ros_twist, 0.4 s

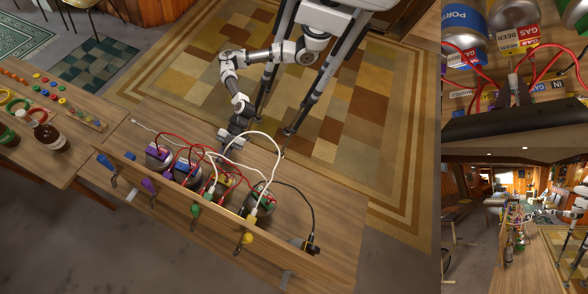R 842 -121 283, 82 -1 -58, 0 100 -2, 15. Base. Camera 1187 5 1085, -44 -17 -88, -45 89 5

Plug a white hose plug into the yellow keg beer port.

twist: {linear: {x: 0.067, y: 0.000, z: -0.021}, angular: {x: 0.00, y: 0.00, z: 0.00}}
gripper: {position: 0.000}
cmd_vel: {linear: {x: 0.000, y: 0.000}, angular: {z: 0.000}}
